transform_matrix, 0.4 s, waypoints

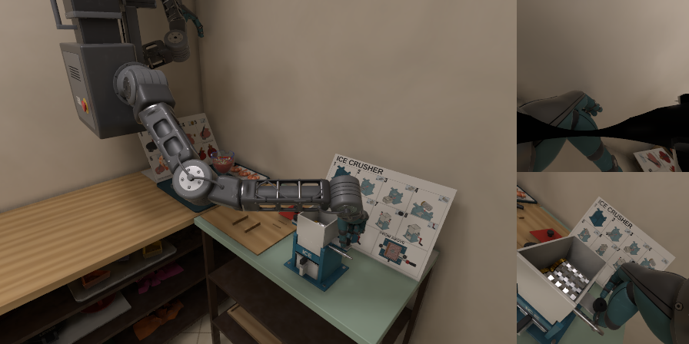R 370 -737 1019, 0 0 -100, 97 22 0, 16, tips 14 26 124, 16 69 125, 7 44 70, -10 41 62. L 532 393 1544, 0 0 -100, -100 0 0, 96, tips 15 12 123, 21 -106 124, 4 -106 125, -13 -107 122. Base. Camera -262 -1113 1551, 57 70 -42, 77 -63 0
right matrix: -0.223 0.975 0.000 0.370 0.975 0.223 0.001 -0.737 0.001 0.001 -1.000 1.019; gripper: 0.016; thumb: 0.014 0.026 0.124; index: 0.016 0.069 0.125; middle: 0.007 0.044 0.070; ring: -0.010 0.041 0.062
left matrix: 0.000 -1.000 0.000 0.532 -1.000 0.000 0.000 0.393 0.000 0.000 -1.000 1.544; gripper: 0.096; thumb: 0.015 0.012 0.123; index: 0.021 -0.106 0.124; middle: 0.004 -0.106 0.125; ring: -0.013 -0.107 0.122
base: 0.000 0.000 0.000

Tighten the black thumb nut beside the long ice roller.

right matrix: -0.222 0.975 0.000 0.370 0.975 0.222 0.001 -0.737 0.001 0.000 -1.000 1.019; gripper: 0.002; thumb: 0.001 0.036 0.125; index: 0.030 0.059 0.124; ring: -0.010 0.041 0.061
